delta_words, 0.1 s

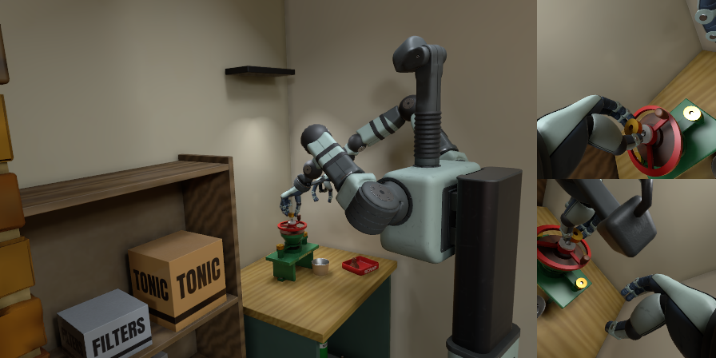R 198 376 1512, 0 100 0, -80 0 59, 47, tips 12 9 104, 20 69 105, 5 68 106, -8 33 55. L 68 402 1421, -2 100 -1, 85 1 -53, 20, tips 13 -23 104, 20 -56 105, 5 -55 105, -9 -36 47. Base. Camera 639, -1 18 98, 100 5 0

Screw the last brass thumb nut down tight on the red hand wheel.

R left 2 near 2 tipaway 0 close 1t500500500i500501500m500500500r500500500 L left 1 near 2 close 15t502479493i499511497m500509496r500500500 B500500500
